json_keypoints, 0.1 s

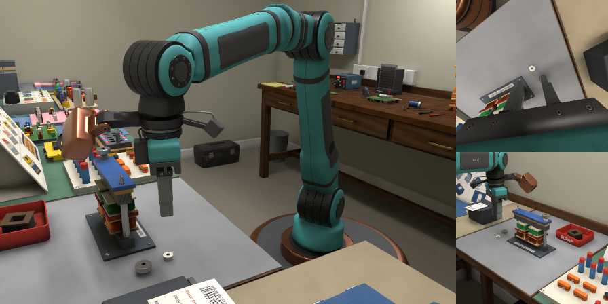R 800 124 110, 0 0 -100, 54 84 -1, 36. Base. Camera 1139 605 390, -68 -67 -31, -70 71 1
{"arm": {"points": [800.8, 124.4, 230.2, 785.4, 100.3, 110.4, 815.5, 147.5, 110.1]}, "base": [0.0, 0.0, 0.000]}

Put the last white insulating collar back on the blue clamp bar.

{"arm": {"points": [800.1, 125.0, 174.6, 791.9, 98.5, 54.6, 808.8, 151.8, 54.7]}}
